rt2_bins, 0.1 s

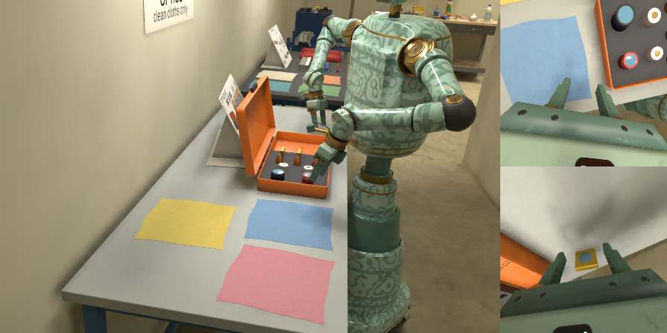R 115 -361 58, -18 19 -96, -73 -69 -1, 70. L 374 295 125, 23 -25 -94, -73 -68 0, 48. Base. Camera 901 1540 726, -22 -89 -40, -97 22 5

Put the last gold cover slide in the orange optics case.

0 126 131 126 128 128 130 94 128 128 128 128 128 128 144 128 128 128
